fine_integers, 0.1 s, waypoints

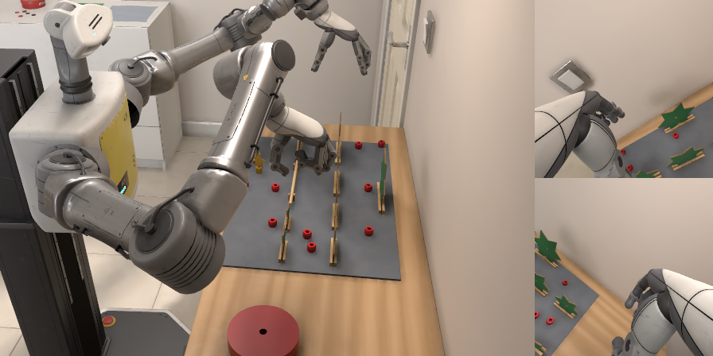R 531 -186 301, 0 0 -100, 100 0 0, 30, tips 14 17 124, 17 81 123, 7 47 80, -11 44 71. L 626 269 321, 0 0 -100, -100 0 0, 104, tips 9 10 133, 25 -112 135, 7 -113 135, -11 -113 131. Base. Camera 508 -1101 893, -4 83 -55, 100 4 -1
53077,-18613,30128,-22209,-22207,35,3026,1405,1740,12418,1654,8067,12347,661,4704,8047,-1079,4375,7125,62579,26868,32141,22198,-22203,-22,10370,877,991,13309,2491,-11246,13485,653,-11257,13531,-1134,-11320,13130,0,0,0

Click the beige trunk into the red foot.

53081,-18618,30124,-22213,-22219,17,2185,1524,2421,12228,1723,7357,12402,624,4677,8037,-1182,4307,7152,62541,26852,32127,22198,-22216,-14,10370,877,991,13309,2492,-11246,13485,653,-11257,13531,-1134,-11320,13130,0,0,0
